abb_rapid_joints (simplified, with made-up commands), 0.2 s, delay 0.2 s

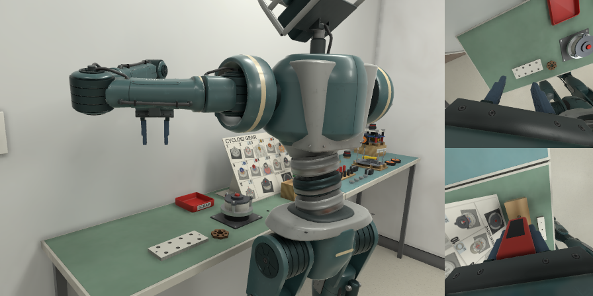R joints 83 66 -96 85 -92 77 -86, 475 -429 180, -1 0 -100, -97 -26 1, 42. L joints 88 80 -76 126 97 -100 27, 341 331 325, 0 0 -100, -34 -94 0, 52. Torso joints 502. Base. Camera -599 629 503, 85 -48 -20, -49 -87 2
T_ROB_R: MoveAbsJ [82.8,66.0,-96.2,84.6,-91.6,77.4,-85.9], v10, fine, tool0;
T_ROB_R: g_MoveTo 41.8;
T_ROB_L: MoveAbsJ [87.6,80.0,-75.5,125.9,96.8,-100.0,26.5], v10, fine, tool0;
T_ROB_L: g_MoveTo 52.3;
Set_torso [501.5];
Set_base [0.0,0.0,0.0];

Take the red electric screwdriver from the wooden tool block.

T_ROB_R: MoveAbsJ [88.0,67.4,-93.1,86.6,-90.3,85.4,-85.6], v150, fine, tool0;
T_ROB_R: g_MoveTo 31.9;
T_ROB_L: MoveAbsJ [87.6,80.1,-75.5,125.9,96.8,-99.9,26.5], v10, fine, tool0;
Set_base [-0.1,0.0,0.0];
